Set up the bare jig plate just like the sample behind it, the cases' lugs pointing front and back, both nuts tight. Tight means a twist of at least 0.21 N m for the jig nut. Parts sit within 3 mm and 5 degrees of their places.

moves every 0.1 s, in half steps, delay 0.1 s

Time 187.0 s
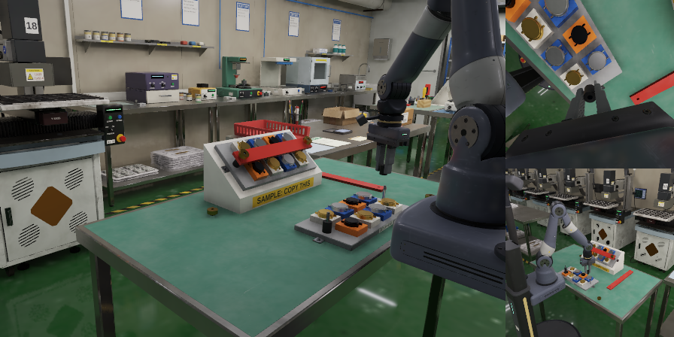C516 R591576515499600500454500589021e604447469

R508528510
R502518500
R500510500
hold
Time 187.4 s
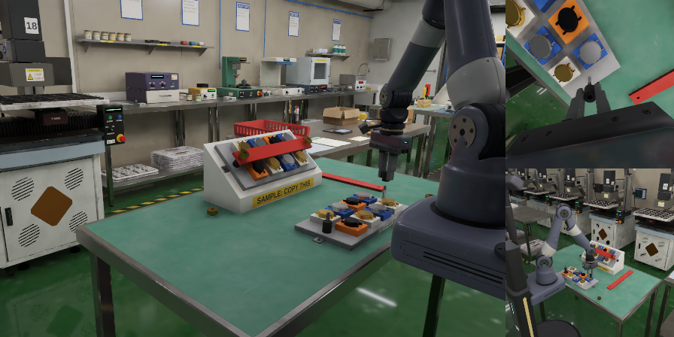C516 R594582519500600500454500589021e603450476

hold
hold
R500506498
R500514498
R502518499
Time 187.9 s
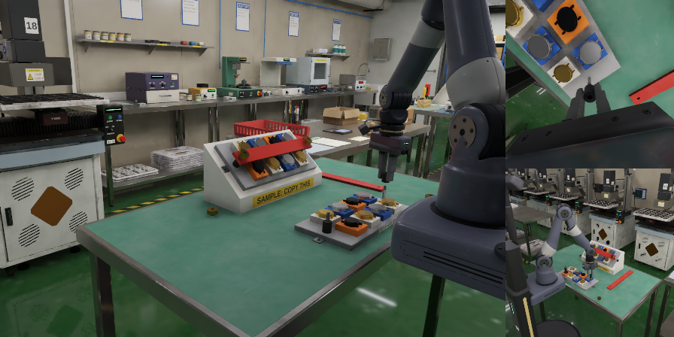C516 R593583519500600500454500589021e603450478

R502516500
R500516500
R500516500
hold
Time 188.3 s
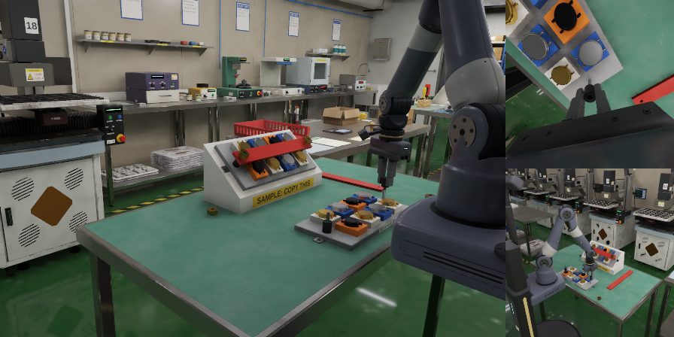C516 R594586519500600500454500589021e602452481

hold
hold
R500514500
R500530500
